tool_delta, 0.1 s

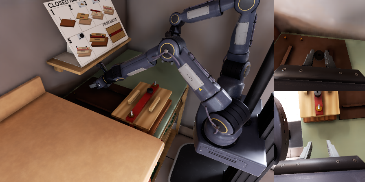R 181 494 918, -16 94 -30, -88 0 47, 44. L -244 623 867, -72 59 36, 45 0 90, 31. Base. Camera 680, 1 61 79, 100 -1 0

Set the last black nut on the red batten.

R500500500500500500500 L502496468498500501491 B500500500
